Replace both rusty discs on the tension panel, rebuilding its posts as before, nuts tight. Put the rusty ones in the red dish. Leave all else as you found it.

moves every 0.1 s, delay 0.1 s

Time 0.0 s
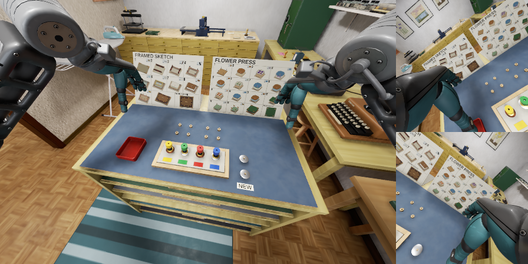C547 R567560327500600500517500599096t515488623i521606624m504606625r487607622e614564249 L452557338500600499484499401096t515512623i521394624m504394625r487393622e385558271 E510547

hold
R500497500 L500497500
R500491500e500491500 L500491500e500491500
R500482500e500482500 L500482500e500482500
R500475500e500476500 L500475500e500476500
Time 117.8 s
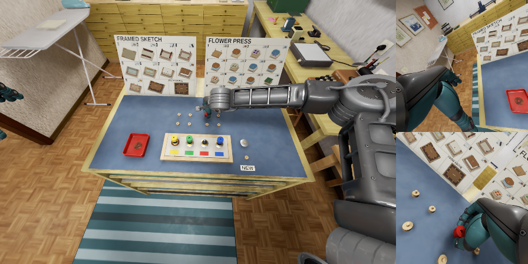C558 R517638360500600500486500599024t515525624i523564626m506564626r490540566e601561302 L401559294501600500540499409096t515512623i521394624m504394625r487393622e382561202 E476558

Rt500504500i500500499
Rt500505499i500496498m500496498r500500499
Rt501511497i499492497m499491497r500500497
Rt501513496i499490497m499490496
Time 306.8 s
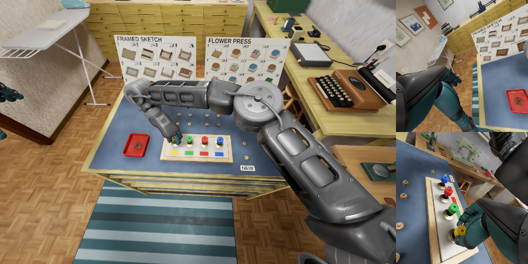C558 R479626318500600500565500424019t515530624i524563625m507565625r490542556e538564301 L401559294501600500540499409096t515512623i521394624m504394625r487393622e382561202 E476558

R500500499500549500500e532498512
R500500499500545500500
R499499500500537500500
R499499500499526501500
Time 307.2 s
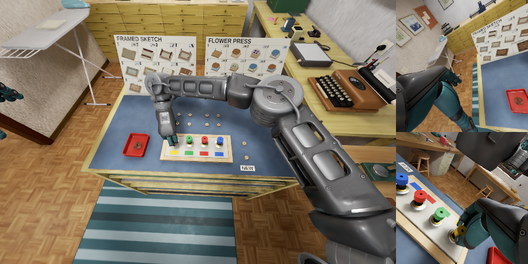C558 R479626318501600501505501400019t514529624i524563625m507565625r490543556e550563305 L401559294501600500540499409096t515512623i521394624m504394625r487393622e382561202 E476558

R499500500499513501500t503515495m499492497
Rt503518495i499493498m499491497
Rt504520493i499492497m499490496
Ri498491497
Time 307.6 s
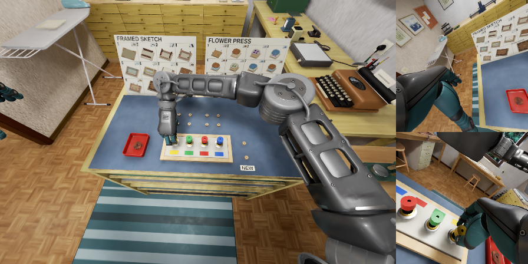C558 R479626318500600500488500401019t515530624i524563625m507565625r490543556e556563307 L401559294501600500540499409096t515512623i521394624m504394625r487393622e382561202 E476558

R499500499501509500500t504520493m499489496
R499500499501529500500
R499500499500546500500
R499499500500553500500
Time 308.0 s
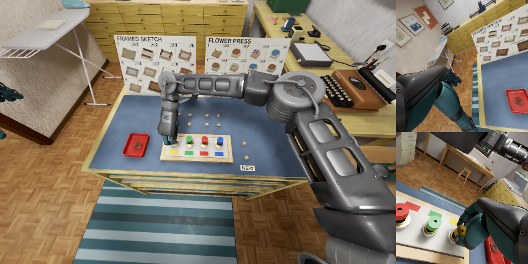C558 R479626317501600500454501411019t515530624i524562625m506564625r490543556e566561308 L401559294501600500540499409096t515512623i521394624m504394625r487393622e382561202 E476558

R499499500500549501500
R498499500500538501500
R498499501500525501500
R498499501500512501500t508521493i499493498
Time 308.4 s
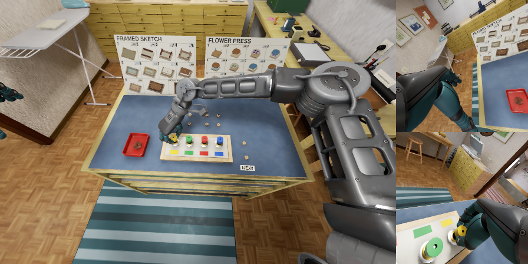C558 R479626317501600500414500449018t511529624i523561624m506565625r490543556e580555306 L401559294501600500540499409096t515512623i521394624m504394625r487393622e381561202 E476558

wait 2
Rt508517495i499495499m499491497
R499498502t503507499i499498500m500497499
Rt500499500i500501500m500501500
R499498502t500497500i500503500m500503500
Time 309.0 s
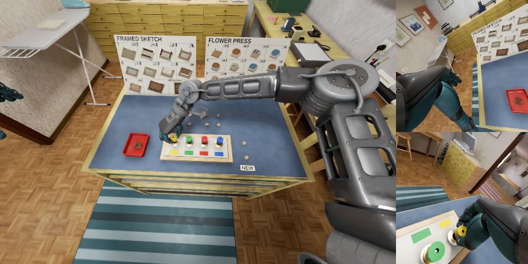C558 R479626317500600499413500451019t511529624i524561625m506565625r490543556e580555306 L401559294501600500540499409096t515512623i521394624m504394625r487393622e382561202 E476558

R499497502t500496500i500505500m500504500
R499496501t502485500i501517500m500515500r500498504
R500491500500500499500t503475500i500530499m500525500r500499505
R501485500t503471500i499536499m500530500r500500506e500488497
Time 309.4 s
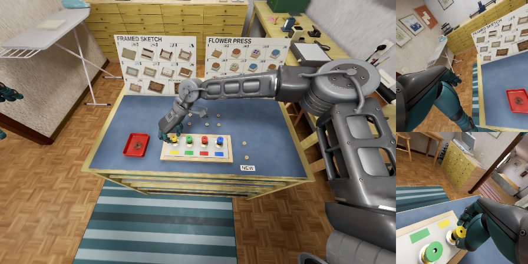C558 R479625318500600500413500452033t511523624i524569625m506572626r490542556e580555306 L401559294501600500540499409096t515512623i521394624m504394625r487393622e382561202 E476558

R504480501t502477499i499524499m500525499r500499506e504487496
R509479501t501484498
R520479502i500504499r500499503
R531479504
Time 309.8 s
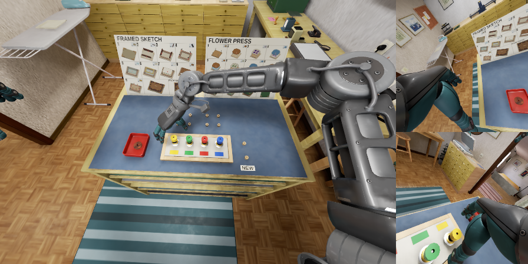C558 R481617318500600500413500451096t514490623i524603625m507605625r490540565e585550304 L401559294501600500540499409096t515512623i521394624m504394625r487393622e382561202 E476558

R542480507r500500501
R548481507
R551482507
R552483507t501500500
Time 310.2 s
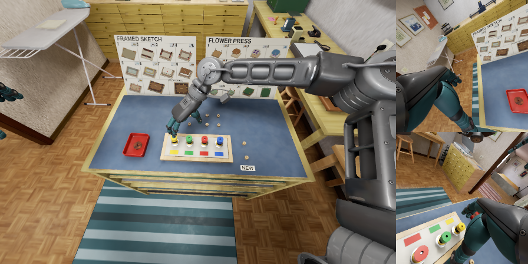C558 R496609320500600500412500452096t514488623i524606624m507606625r490540566e597549301 L401559294501600500540499409096t515512623i521394624m504394625r487393622e382561202 E476558

R552484508
R551485508
R551486508
R551488507e534509479
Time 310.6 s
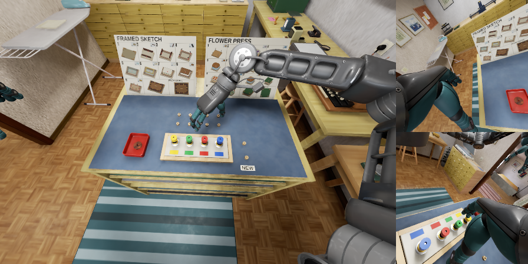C558 R520602323500600500413500452096t515488623i524606624m507606625r490540566e618552291 L401559294501600500540499409096t515512623i521394624m504394625r487393622e382561202 E476558

R551489507e531510479
R551491507e528511479
R551493508e525513480
R550494508e522514481
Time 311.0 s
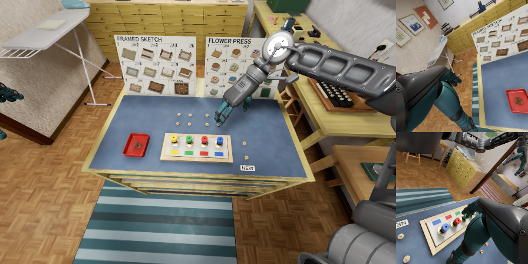C558 R542598325500600500413500451096t516488623i524606624m507606625r490540566e630557283 L401560294501600500540499409096t515512623i521394624m504394625r487393622e382561202 E476558

R545496507e518514484
R537498505e514510486
R525501503
R515502502
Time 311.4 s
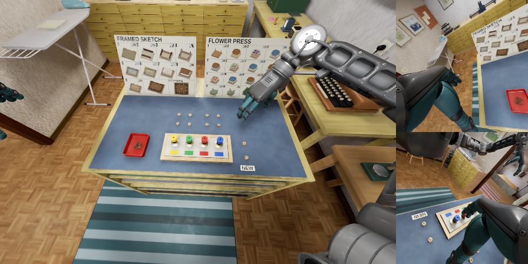C558 R558597327500600500413499451096t516488623i524606624m507606625r490540566e635561277 L401559294501600500540499409096t515512623i521394624m504394625r487393622e382561202 E476558

hold
hold
hold
hold
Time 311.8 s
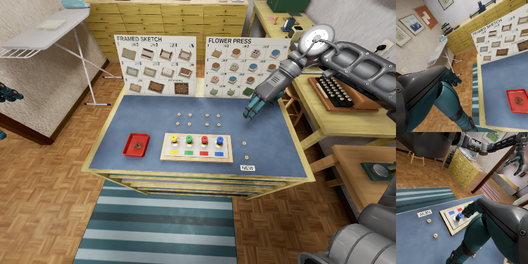C558 R562597328500600499413500451096t516488623i524606624m507606625r490540566e636562276 L401559294501600500540499409096t515512623i521394624m504394625r487393622e382561202 E476558

hold
hold
hold
hold
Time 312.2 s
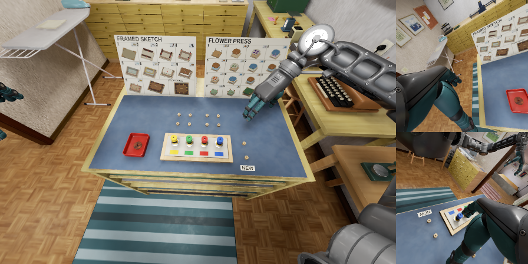C558 R562597328500600499413500451096t516488623i524606624m507606625r490540566e636562276 L401559294501600500540499409096t515512623i521394624m504394625r487393622e382561202 E476558

hold
hold
hold
hold
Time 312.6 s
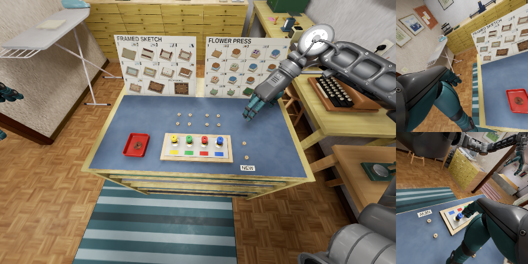C558 R561597328500600499413500451096t516488623i524606624m507606625r490540566e636562276 L401559294501600500540499409096t515512623i521394624m504394625r487393622e382561202 E476558

done
